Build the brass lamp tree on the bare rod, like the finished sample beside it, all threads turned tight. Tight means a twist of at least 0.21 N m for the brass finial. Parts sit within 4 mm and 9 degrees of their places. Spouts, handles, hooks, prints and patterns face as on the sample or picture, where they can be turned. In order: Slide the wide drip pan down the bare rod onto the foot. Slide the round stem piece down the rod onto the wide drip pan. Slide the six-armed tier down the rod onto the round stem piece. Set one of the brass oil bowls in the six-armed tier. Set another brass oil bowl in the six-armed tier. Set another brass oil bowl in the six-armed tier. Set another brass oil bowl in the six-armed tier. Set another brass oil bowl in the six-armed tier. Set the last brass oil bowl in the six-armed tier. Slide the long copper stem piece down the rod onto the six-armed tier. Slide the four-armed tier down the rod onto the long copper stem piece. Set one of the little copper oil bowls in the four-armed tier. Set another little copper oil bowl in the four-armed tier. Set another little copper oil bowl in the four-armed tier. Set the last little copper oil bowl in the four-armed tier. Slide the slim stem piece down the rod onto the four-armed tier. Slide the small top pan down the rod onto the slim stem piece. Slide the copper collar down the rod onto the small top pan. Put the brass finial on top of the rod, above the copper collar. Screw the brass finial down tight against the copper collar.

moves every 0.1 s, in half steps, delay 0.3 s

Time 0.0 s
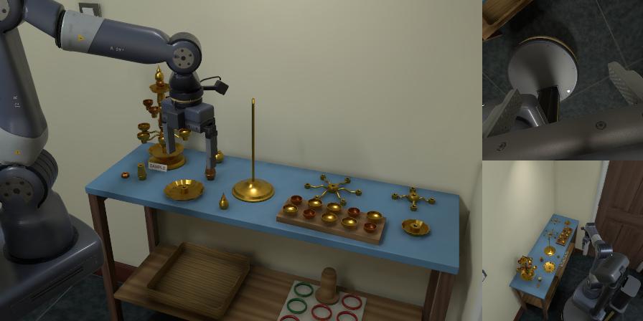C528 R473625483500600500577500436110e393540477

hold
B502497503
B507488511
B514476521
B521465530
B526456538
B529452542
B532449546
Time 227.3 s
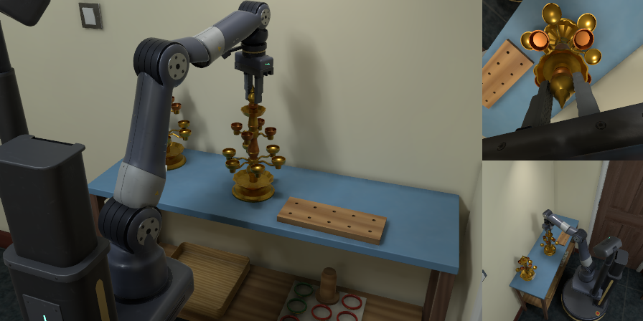C528 R511624570500600500438500579028e458577505

R498498499500608500500
R498498499500610500500
R498498499500608500500
R500498500500612500500
R500498500500610500500
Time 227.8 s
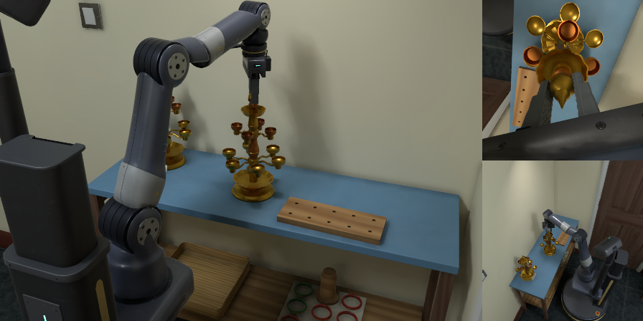C528 R511624569500600500500500600027e458577504

R499498502500610500500
R499498502500610500500
R500498503500610500500
R500498503500608500500
R502498501500608500500
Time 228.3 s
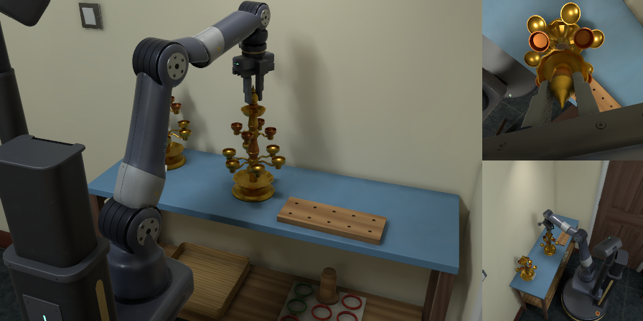C528 R510624569500600500586500551027e458577504

R502498501500610500500
R502498501500610500500
R503498502500610500500
R503498502500610500500
R504498501501610498500
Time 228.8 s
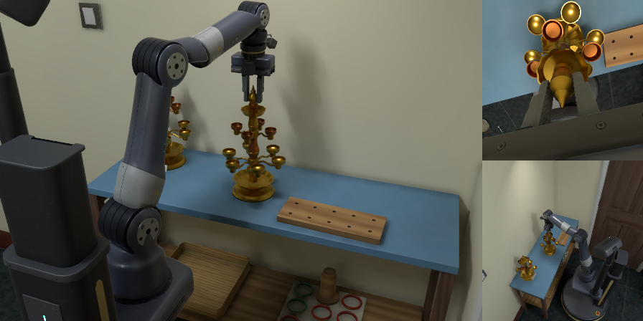C528 R510624569500600500582500443027e458577504

R503500500501610498500
R504498501501610498500
R504498501500612500500
R506498499500610500500
R504498498498610499500
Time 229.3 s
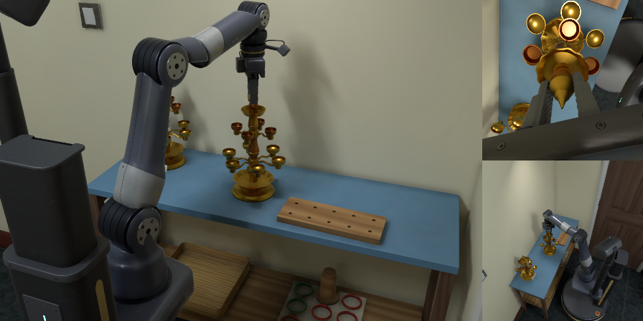C528 R510625569500600500492500400027e458577504

R504498498498610499500
R504498498498612499500
R504498498500612500500
R501500498500612500500
R501500498500612500500
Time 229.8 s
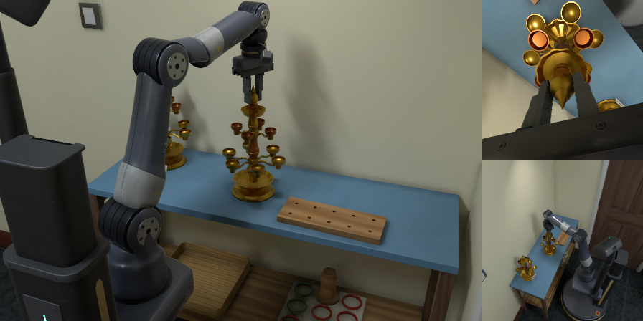C528 R510625570500600500410500456027e458577505

R503500500498588499500
R503498500498546499500
R501498498500514500500
hold
hold
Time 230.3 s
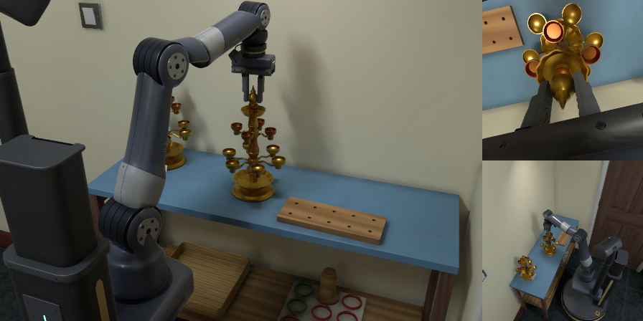C528 R510625570500600500408500539029e458577505

R501498498500502500522
hold
hold
R500500497
hold
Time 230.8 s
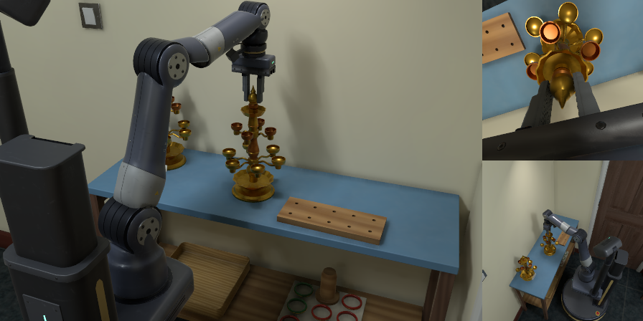C528 R510625570500600500410500544029e458577505

hold
R500492500500500500510
R500480500
R498458499
R498432499
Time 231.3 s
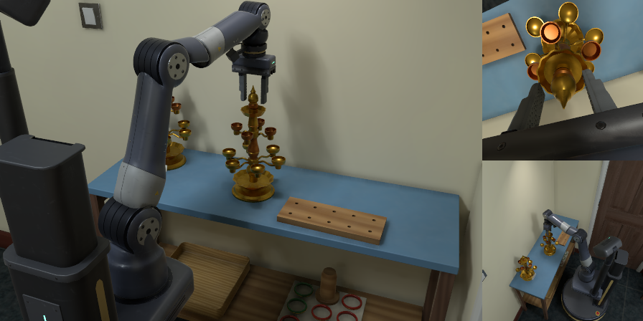C528 R511624569500600500411500545050e458577505

R500426497
R500450497
R500478497501500498500
hold
hold
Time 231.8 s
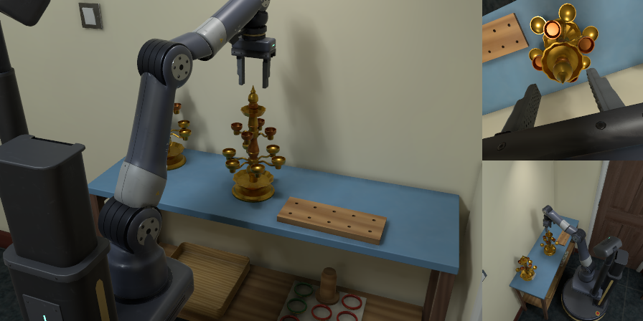C528 R511610569500600500411500545060e460579508

hold
R503498490502500501500
R508498479506500499500
R517494458508500496500
R525492441512500494500
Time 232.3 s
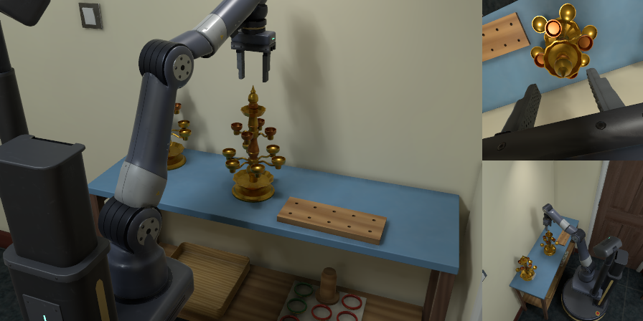C528 R511609569500600500411500545060e460579507

R529492429515500494500
R531492423513500492500
R529492429513500492500
R525492441512500494500
R516494459508500496500
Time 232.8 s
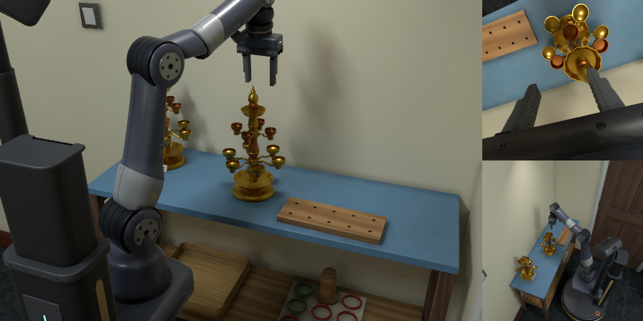C528 R516607555504599510411499545060e453573493

R510498477
R506500489501500498500
hold
hold
hold
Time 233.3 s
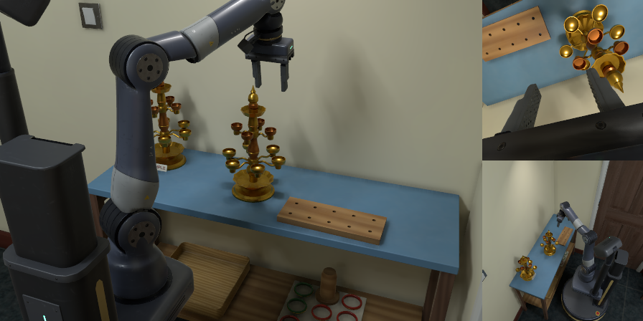C528 R521606543508598518411499545060e449572487

hold
hold
hold
hold
hold
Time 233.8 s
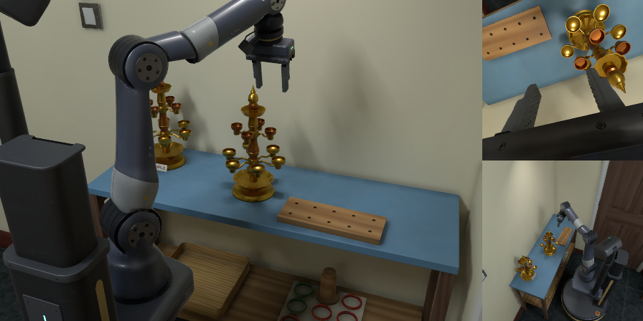C528 R521606543509598518411500545060e449572487

hold
hold
hold
hold
hold
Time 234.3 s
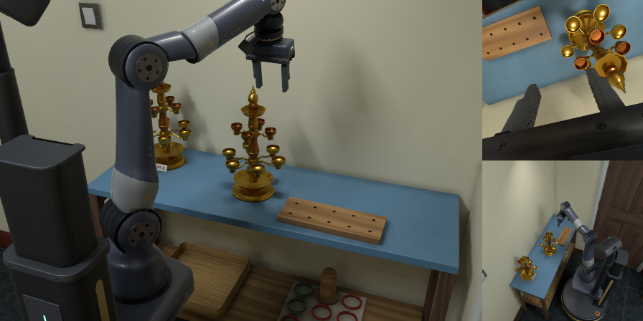C528 R521606543509598518411500545060e449572487

done
